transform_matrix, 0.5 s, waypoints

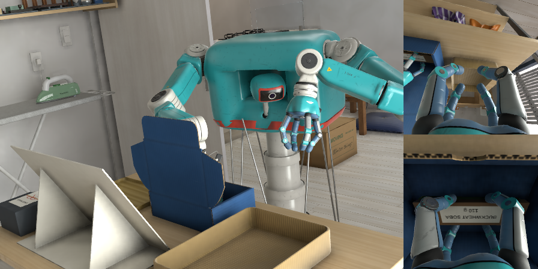R 518 11 31, -1 0 -100, 82 57 -1, 70, tips 0 -42 123, 42 0 123, 0 42 123, -42 0 123. L 423 268 188, 43 0 -90, -64 71 -31, 38, tips 0 25 123, 26 0 123, 0 -26 123, -26 0 123. Base. Camera 1584 817 584, -78 -57 -26, -56 82 -12
right matrix: -0.568 0.823 -0.013 0.518 0.823 0.568 -0.003 0.011 0.005 -0.012 -1.000 0.031; gripper: 0.070; thumb: 0.000 -0.042 0.123; index: 0.042 0.000 0.123; middle: 0.000 0.042 0.123; ring: -0.042 0.000 0.123
left matrix: -0.642 -0.636 0.429 0.423 -0.705 0.709 -0.005 0.268 -0.301 -0.306 -0.903 0.188; gripper: 0.038; thumb: 0.000 0.025 0.123; index: 0.026 0.000 0.123; middle: 0.000 -0.026 0.123; ring: -0.026 0.000 0.123
base: 0.000 0.000 0.000

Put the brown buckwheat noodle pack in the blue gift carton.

right matrix: -0.568 0.823 -0.013 0.519 0.823 0.568 -0.004 0.011 0.004 -0.013 -1.000 0.031; gripper: 0.085; thumb: 0.000 -0.049 0.123; index: 0.049 0.000 0.123; middle: 0.000 0.049 0.123; ring: -0.050 0.000 0.123
left thumb: 0.000 0.026 0.123
